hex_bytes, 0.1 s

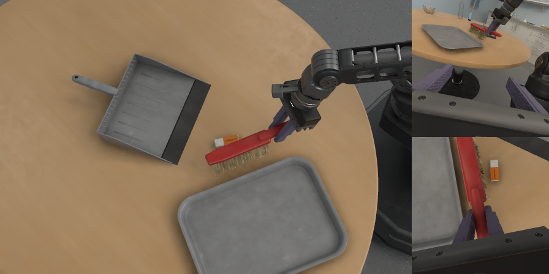R 58 1514 660, -39 91 -15, -37 -1 93, 22. L 499 1495 430, -88 27 40, 40 -4 91, 110. Camera 2346, -7 92 39, 100 8 0

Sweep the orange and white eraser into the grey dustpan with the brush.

8058007FD8127FF7F9FFB800800800800800800000
